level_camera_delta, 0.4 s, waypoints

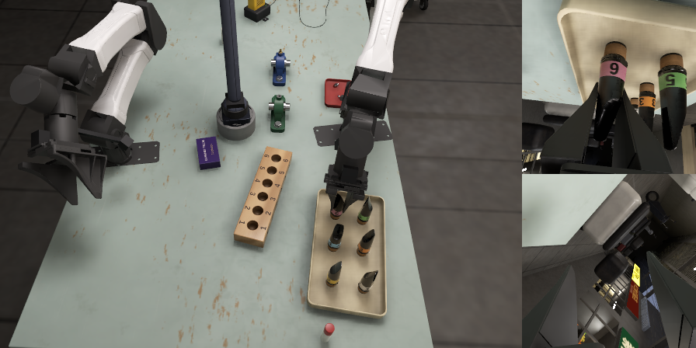R -330 634 411, 12 43 -89, 81 -56 -16, 75. L 169 717 441, -14 81 -57, 97 0 -23, 21. Camera 771, 1 81 59, 100 -1 0

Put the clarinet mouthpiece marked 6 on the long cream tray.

R500500500 L500500498500500500519
